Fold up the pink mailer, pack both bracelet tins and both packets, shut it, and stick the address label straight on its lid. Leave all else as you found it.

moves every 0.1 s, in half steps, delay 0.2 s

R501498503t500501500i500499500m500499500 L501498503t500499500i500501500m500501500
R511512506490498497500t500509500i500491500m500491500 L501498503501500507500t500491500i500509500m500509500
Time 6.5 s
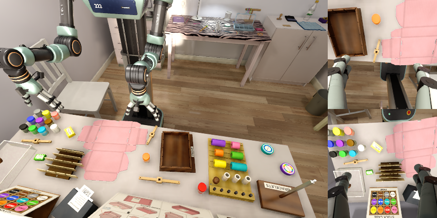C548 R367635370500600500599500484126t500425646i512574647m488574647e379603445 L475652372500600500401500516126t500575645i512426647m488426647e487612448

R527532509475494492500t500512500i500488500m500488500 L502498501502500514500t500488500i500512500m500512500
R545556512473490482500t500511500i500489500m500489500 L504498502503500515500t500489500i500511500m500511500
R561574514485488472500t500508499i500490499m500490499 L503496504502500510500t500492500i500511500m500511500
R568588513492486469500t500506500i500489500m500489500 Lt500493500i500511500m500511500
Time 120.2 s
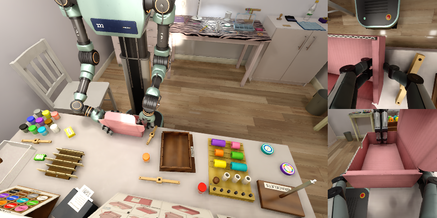C548 R427702398589544485483500401126t500422643i512578644m488578644e385635474 L473703389479598504596521480004t500508643i512487645m488487645e497635465

Ri500490502
Rt500502501i500496501m500493501
Rt500501502i500496502m500497502
Rt500512504i500489503m500491503
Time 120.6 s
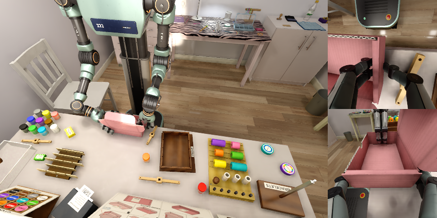C548 R427702398589544485483500401120t500431645i512569646m488568646e385635474 L473703389479598504596521480004t500508643i512487645m488487645e497635465

Rt500523505i500481504m500484504
Rt500526504i500480504m500482503
Rt500526504i500480504m500481503
Rm500480503
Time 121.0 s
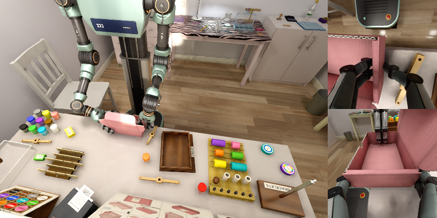C548 R427702398589544485483500401117t500432646i512567647m488566648e385635474 L473703389480598504596521480004t500508643i512487645m488487645e497635465

hold
Ri500480504
L501498503500500504500
L502500501502500510500
Rt500523504m500481503 L504500502502500517500
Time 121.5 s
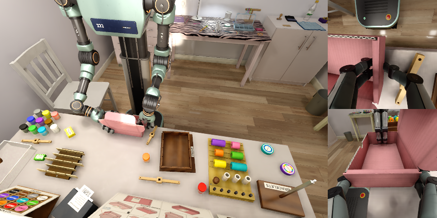C548 R427702398589544485483500401116t500433646i512567646m488566648e385635474 L473703389479598504595522480004t500508643i512487645m488487645e498635465

L504498500504500522500m500514494
L504498502506500523500
L502498501504500522500
L502500501503500520500
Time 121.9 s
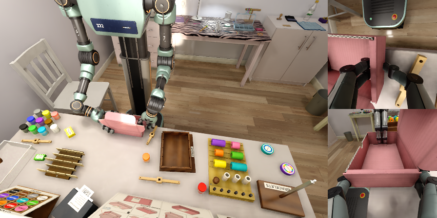C548 R427702398589544485483500401117t500433646i512567646m488566648e385635474 L473703389466594507592535481004t500508643i512486645m488487646e506635463

L502498501503500515500
L501498503502500510500t500487494i500516493m500516493
hold
L499498502
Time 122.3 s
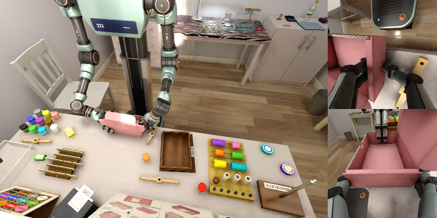C548 R427702398589544485483500401117t500433646i512567646m488566648e385635474 L473703389456589509588545482004t500507643i512486646m488486646e511634461

hold
hold
Rt500512503i500490503m500490502 L496498503498500487500
Rt500501500i500499500m500499500 L496498503495500475500
Rt500499500i500501500m500501500 L494496503494500468500
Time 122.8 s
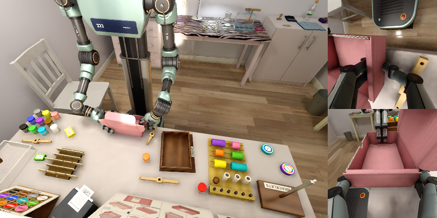C548 R427702398589544485483500401117t500432646i512567646m488566648e385635474 L473703389459591508589542481004t500507643i512486646m488486646e510635461

Rt500498500i500502500m500503500 L494498503492500467500
Rt500499501 L496498503492500467500
Ri500500501 L499498502493500469500
L499500502495500479500
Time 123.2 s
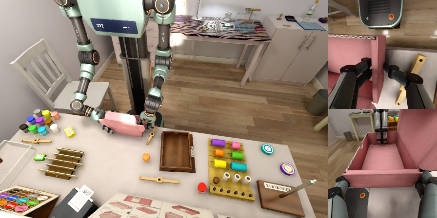C548 R427702398589544485483500401125t500428645i512571646m488569647e385635474 L473703389480598504596520480004t500508644i512487645m488488645e497635465

Rt500502501m500499500
Ri500498501
L502498501
Rt500499500m500498499 Lt500487494i500512495m500512495
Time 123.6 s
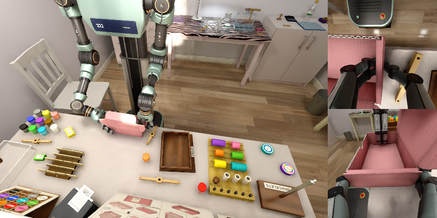C548 R427702398589544485483500401125t500428646i512572646m488569647e385635474 L473703389489599502597511479004t500509644i512488645m488488645e492634466

Rm500497499 L502500501501500498500t500490496i500510496m500510496
Rm500497499 L499502502t500492497i500508497m500508497
Rt500502501i500498501m500500501 L499504502499500497500t500493497i500507497m500507497
Rt500507502i500495501m500497501 L499506502499500497500t500494497i500506497m500506497
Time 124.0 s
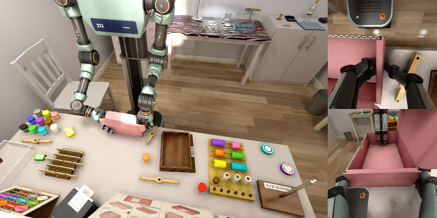C548 R427702398589544485483500401126t500426646i512571646m488567646e385635474 L473703389490599502597510479005t500510644i512488645m488488645e491634466

Rt500511503i500492502m500493502 L499508502t500495498i500505498m500505498
Rt500511503i500492502m500492502 L499510502501500498500
Rt500510502i500492502m500491502 L501510503499500497500m500504499
Rm500490502 L501512503t500496499i500504499
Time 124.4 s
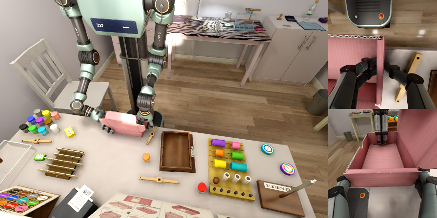C548 R427702398589544485483500401120t500430647i512568647m488567647e385635474 L473703389492600501597508479005t500510644i512488645m488488645e490634466

Rt500508502
hold
hold
hold
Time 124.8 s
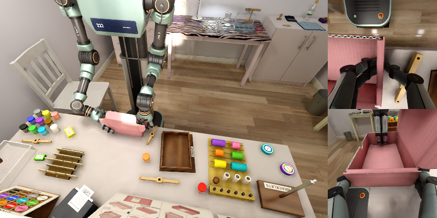C548 R427702398589544485483500401119t500430646i512567647m488566647e385635474 L473704389493600501598507479005t500510644i512488645m488488645e490634466

Rt500516504i500488503m500485503 Lt500498499i500502499m500502499
Rt500524504i500482503m500479503 Lt500499500i500501500m500501500
Rt500524504 Lt500501500i500498500m500499500
Rt500525503i500481503m500477502 L501506503t500503500i500497500m500497500
Lt500504500i500495500m500495500
Lt500512501i500490502m500490502
Lt500516501i500486502m500486502
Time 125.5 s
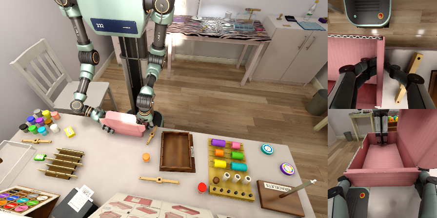C548 R427702398589544485483500401116t500433646i512566647m488565647e385635474 L473704389493600501598507479008t500511644i512486644m488487644e490634466

Lt500517502i500485503m500485503
Lt500515502i500486503m500486503
Lt500512502i500489502m500488502
Lt500510502i500491502
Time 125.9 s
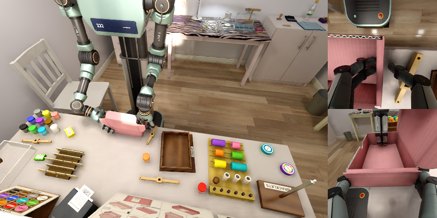C548 R427702398589544485483500401115t500433646i512566647m488565647e385635474 L473704389493600501598507479030t500523644i512476645m488476645e490634466

Lm500493501
L500502504t500506502m500496501
L498490504501500503500i500496501m500499501
L498472504503500504500t500504502i500499501m500505500
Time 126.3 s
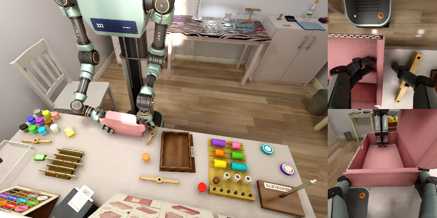C548 R427702398589544485483500401115t500433646i512566647m488565647e385635474 L472704389493600501598507479043t500528645i512470647m488467647e490634466

L501454503t500498501i500506500m500509500
L504446502502500505500t500494499i500509499m500508499
L511448501502500510500t500493499m500506499
L522460496503500515500
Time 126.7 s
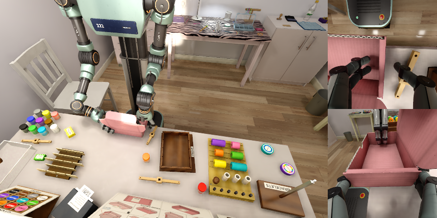C548 R427702398589544485483500401115t500433646i512566647m488565647e385635474 L472697389491600502597509479044t500531647i512470648m488472647e490634467

L535478493504500522500i500502500
L532490494503500520500
L519496499
L504498502501500503500
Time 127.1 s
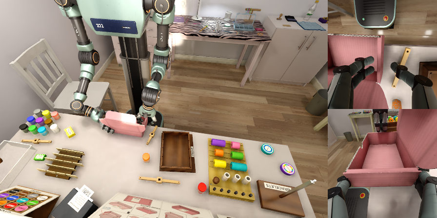C548 R427702398589544485483500401115t500433646i512566647m488565647e385635474 L477690388479598504596521480033t500526646i512475647m488476647e504635464

hold
hold
L503508504500498500500
L505516503500496500500
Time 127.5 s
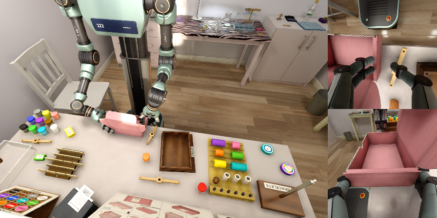C548 R427702398589544485483500401115t500433646i512566647m488565647e385635474 L478690388476597505595524480033t500526646i512476647m488476646e506635464

L505520503500496500500
L502518501
L501520503
L504528502
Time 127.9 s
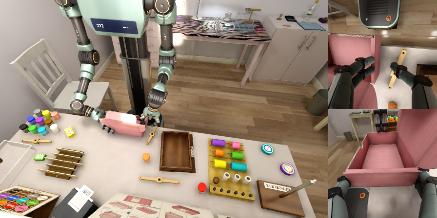C548 R427702398589544485483500401115t500433646i512566647m488565647e385635474 L479693388476597504595525482033t500525646i512476646m488476646e507635464

L504532502i500501501
L506536501m500501501
L506538501i500502502m500501502
Rm500476503
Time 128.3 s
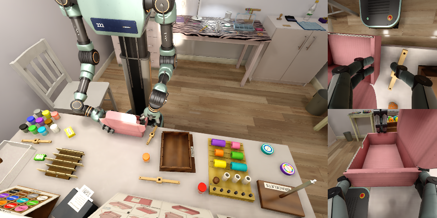C548 R427702398589544484483500401115t500433646i512566647m488566647e385635474 L478694388474596504595527482034t500525646i512475645m488475645e508634463

Li500503503m500502503
L504536502m500503503
L504534502t500499500i500503502m500503502
L503520504t500497499i500500501m500500501
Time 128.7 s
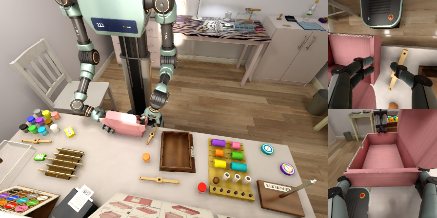C548 R427702398589544484483500402115t500433646i512566647m488566647e385635474 L479694388472596504594528481035t500525646i512474645m488474645e509635463

L501504503t500491498i500504500m500504500
L498488504t500486495i500510498m500510498
R498498499 L500468504499500497500t500484494i500513497m500513497
R492496494 L509446509502500510500t500507502i500500501m500500501
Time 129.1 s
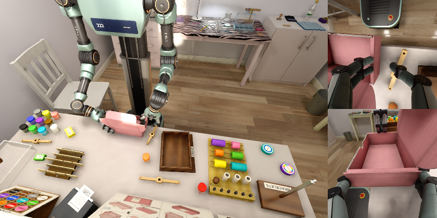C548 R427702398589544485483500401115t500433646i512566647m488566647e385635474 L479693388474596505595526482028t500520644i512475646m488475646e508635464

R485496485 L520434513503500520500
R480498478 L527430517504500527500
R475500474500498500500 L528430515506500528500
R471500469 L521440511505500525500
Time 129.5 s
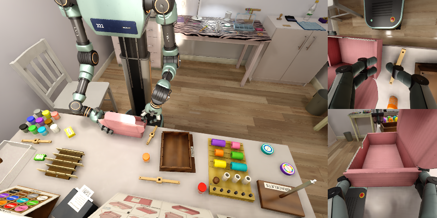C548 R425702396589544485483500401115t500433646i512566647m488565647e383635471 L481682390466594506592535482026t500521645i512479646m488479646e522632464

R468500465 L515454510503500520500
R466498466 L507474508502500513500
R467498469
R471498469
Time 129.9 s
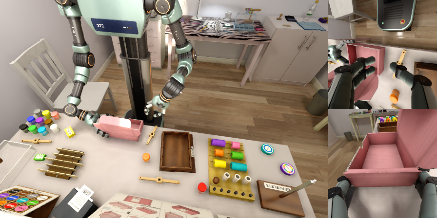C548 R419702389589543486484500401115t500433646i512566647m488565647e378633462 L485671392451587508585549484030t500524645i512477646m488477647e539625462

R473500470500498500500
R474500475
R479498480
R489498490
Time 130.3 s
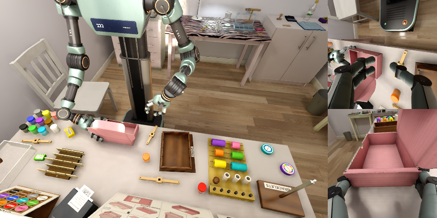C548 R413702382589543487485500401115t500433646i512566647m488565647e374630453 L485670392450586509585550484030t500524646i512477646m488477647e539625462

hold
hold
Rt500517504i500487503m500482503 L522494489501486494500t500504500i500496500m500495500
Rt500506501i500495501m500494501 L547490475503470490500t500513500i500487500m500487500
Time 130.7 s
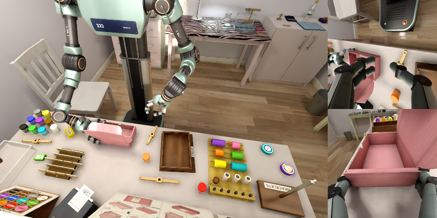C548 R411702380589543487485500401115t500433646i512566647m488565647e374629451 L485671392450586509585550484030t500524646i512477646m488477647e539625462

Rt500499500i500501500m500501500 L566486464502458488500t500520500i500480500m500480500
Rt500499500i500502500m500502500 L572486461503454486500t500525500i500475500m500475500
Rt500498501i500503501m500503501 L574484457503452486500t500519500i500480500m500480500
R495498502t500497501i500503501m500504501 L574484457503452486500
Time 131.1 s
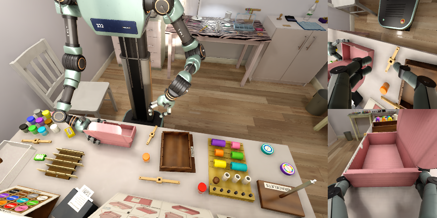C548 R411702380589543487485500401120t500431645i512568646m488567646e374629451 L495669386456590500590544504059t500539646i512463647m488463647e552617460

R478496504500502500500t500491498i500511497m500511497 L573484459504452484500
R457492509499504502500t500484492i500515493m500514494 L571484458504452484500
R441480514t500487493i500512494 L572484456504452484500
R437466517500500504500t500494496i500505496 L571484458503454486500
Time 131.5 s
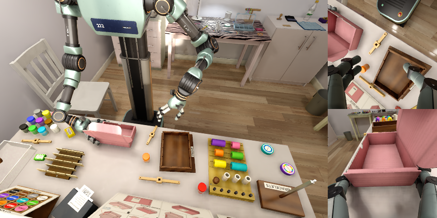C548 R409701380589544486484500401126t500423645i512577645m488575645e371630452 L511666377468594490587534536090t500554646i512447647m488447647e563606455

R454454519502500513500i500500499 L560486466502460488500
R475448523503500520500 L551490472501468489500
R489446526504500522500 L543490477501472489500
R490440528504500527500 L548490473501470489500
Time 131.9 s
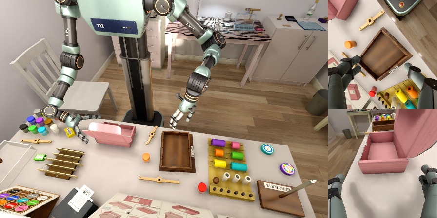C548 R398694383586550486483500401126t500414639i512584640m488584641e367632463 L525664368481597484574525562090t500554646i512447647m488447647e566601451

R491430531504500531500 L552488469502466488500
R492426532506500532500 L560488463502462488500
R495436527505500530500 L565486462503458486500
R496450521504500522500 L571484458504452484500
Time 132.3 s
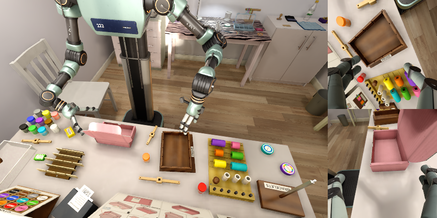C548 R396682390573567487483500401126t500415639i512584640m488584641e367633476 L536662362492598482560519578090t500554646i512447647m488447647e565601447

R498472512502500513500 L573484455504452484500
L571486456503454486500
L556488466502462488500
L542490475501470489500
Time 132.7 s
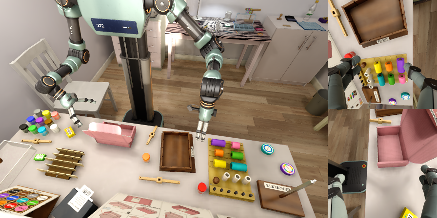C548 R395674393563577489483500402126t500415639i512584640m488584641e369634478 L551659353507599485533511594090t500554646i512447647m488447647e560605438

L522492489501484494500
hold
hold
hold
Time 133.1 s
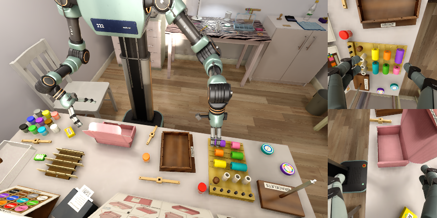C548 R395674393563577489483500401126t500415639i512584640m488584641e369634478 L559658348515598489516509598090t500554646i512447647m488447647e557607434

R505498530 L499498502
R508498554
R511498566
R508498554
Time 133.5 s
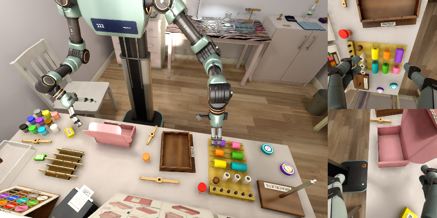C548 R396674396563577489483500401126t500415639i512584640m488584641e369634484 L559658348515598489516509598090t500554646i512447647m488447647e557607434

R504500531
R501500512
hold
hold
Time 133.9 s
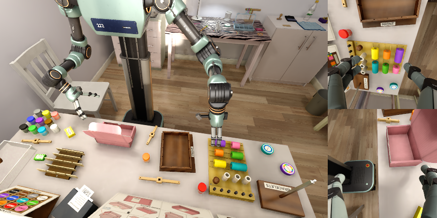C548 R397674405563577489483500401126t500415639i512584640m488584641e369633491 L559658348515598489516509598090t500554646i512447647m488447647e556607434

hold
B499505500
B497514500
B495526500
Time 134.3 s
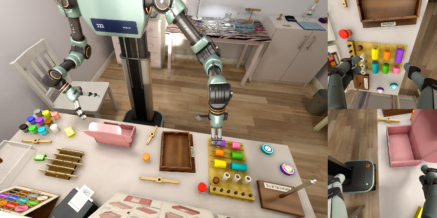C548 R397674405563577489483500401126t500415639i512584640m488584641e369633491 L559658348515598489516509598090t500554646i512447647m488447647e557607434

L508502502500500500500 B492536500
B490546500
B489553500
B488559500
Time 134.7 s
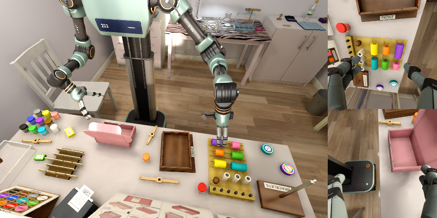C548 R408674406564576489483500401126t500415639i512584640m488584641e383633492 L570657348516598489516508598090t500554646i512447647m488447647e571607434

B486565500
B485568500
B485570500
B485569500
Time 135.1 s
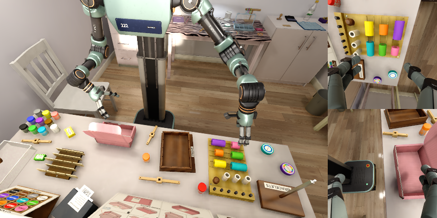C548 R434674407564576489483500401126t500415639i512584640m488584641e410633493 L596658350516598489516508598090t500554646i512447647m488447647e598607436

B485567500
B486564500
B488557500
B489552500
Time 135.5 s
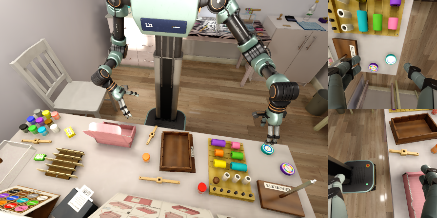C548 R461674408563577489483500401126t500415639i512584640m488584641e432633494 L623658351516598489516509598090t500554646i512447647m488447647e620607437

B491543500
B493534500
B494525500
B496514500
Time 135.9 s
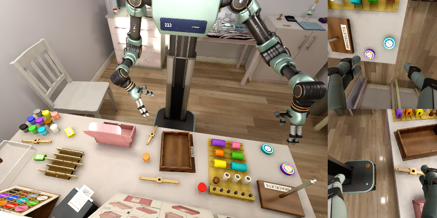C548 R485674409563577489483500401126t500415639i512584640m488584641e457633495 L647658352515598489516509598090t500554646i512447647m488447647e645607438

hold
hold
hold
hold
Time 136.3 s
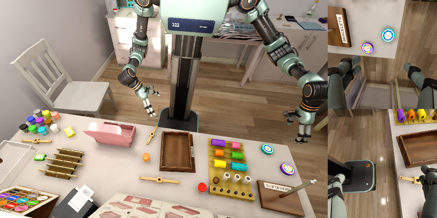C548 R490674410563577489483500401126t500415639i512584640m488584641e461633495 L652658352516598489516509598090t500554646i512447647m488447647e649607438

hold
hold
hold
hold
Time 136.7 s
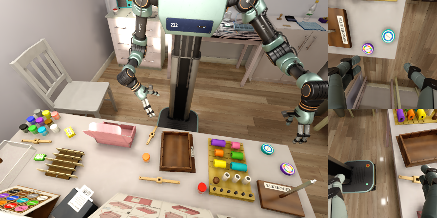C548 R490674410563577489483500401126t500415639i512584640m488584641e461633495 L652658352516598489516508598090t500554646i512447647m488447647e649607438

hold
L495508504504520500500
L493522505509542500500
L490532506512560499500
